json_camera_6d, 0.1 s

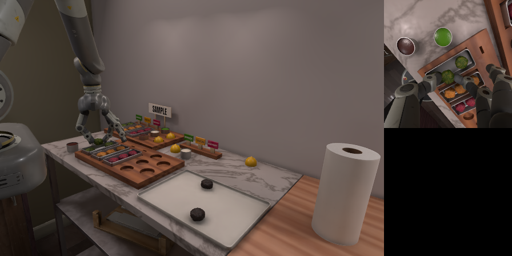R -367 37 967, 0 96 29, 95 -9 29, 27, tips 0 -27 176, 30 95 176, 0 24 178, -30 95 176. Base. Camera 392, 3 -96 -28
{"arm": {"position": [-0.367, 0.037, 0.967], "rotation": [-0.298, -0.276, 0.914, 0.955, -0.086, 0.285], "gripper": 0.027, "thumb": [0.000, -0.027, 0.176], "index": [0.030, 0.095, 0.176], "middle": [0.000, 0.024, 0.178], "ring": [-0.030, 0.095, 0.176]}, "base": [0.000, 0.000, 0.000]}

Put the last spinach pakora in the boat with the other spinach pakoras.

{"arm": {"position": [-0.365, 0.040, 0.975], "rotation": [-0.298, -0.276, 0.914, 0.955, -0.086, 0.285], "gripper": 0.013, "thumb": [0.000, -0.020, 0.174], "index": [0.030, 0.095, 0.176], "middle": [0.000, 0.015, 0.176], "ring": [-0.030, 0.095, 0.176]}, "base": [0.000, 0.000, 0.000]}
